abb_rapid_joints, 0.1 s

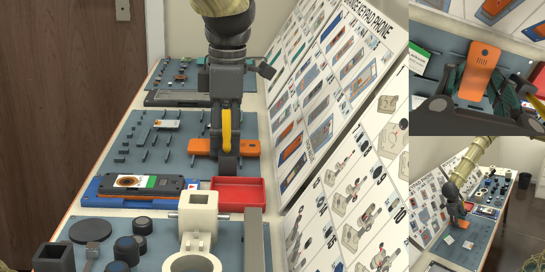R joints 104 20 56 101 -81 -59 74, 702 20 25, -1 0 -100, 0 -100 0, 55. Torso joints 676. Base. Camera 726 -852 404, -7 92 -39, 100 7 0
MoveAbsJ [103.6,20.1,55.9,100.9,-80.8,-59.2,74.2], vmax, fine, tool0;
g_MoveTo 55.0;
Set_torso [676.5];
Set_base [0.0,0.0,0.0];

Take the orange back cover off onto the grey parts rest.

MoveAbsJ [103.6,20.1,55.9,101.0,-80.9,-59.2,74.2], vmax, fine, tool0;
g_MoveTo 70.0;
Set_base [-0.1,0.0,0.0];
